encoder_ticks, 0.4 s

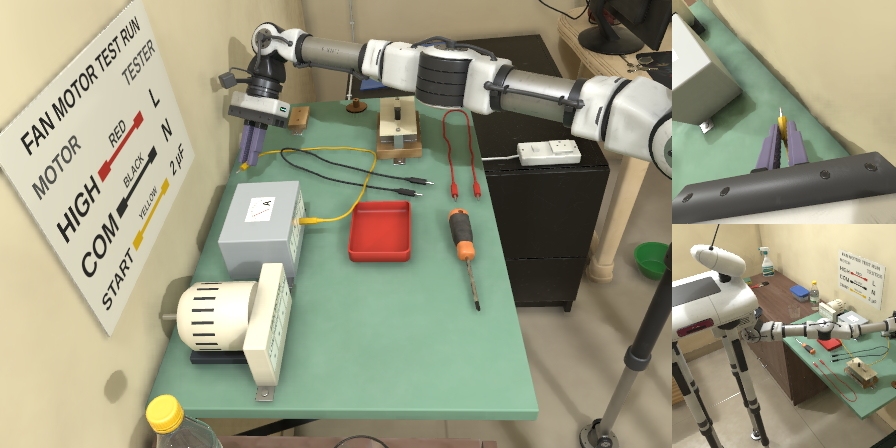R joints 38 87 -75 16 -67 90 -87, 920 -239 910, 26 57 -78, 90 -43 -1, 10. Torso joints 613. Base. Camera 573 607 1485, 17 -74 -65, -99 -12 -11
2481,3040,1200,2228,1283,3074,1063,10,613,0,0,2048

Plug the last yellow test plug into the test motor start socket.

2482,3045,1201,2232,1284,3077,1068,0,613,0,0,2048
